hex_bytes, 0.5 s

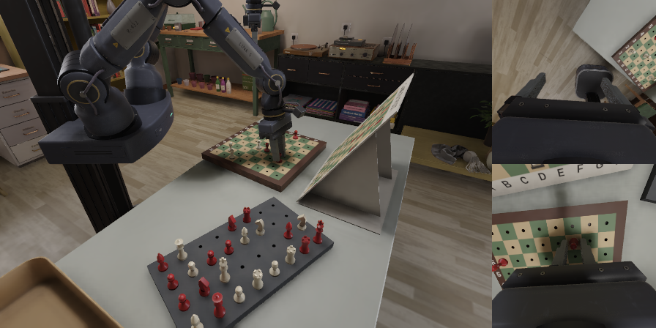R 93 417 690, 14 98 -11, -61 0 -79, 24. L 31 179 1185, 0 100 0, -2 0 -100, 110. Base. Camera 468, -1 55 84, 100 2 0

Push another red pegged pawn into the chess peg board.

8CF98E5D1800800800C7C7FC7FD7FF800800800000800800800
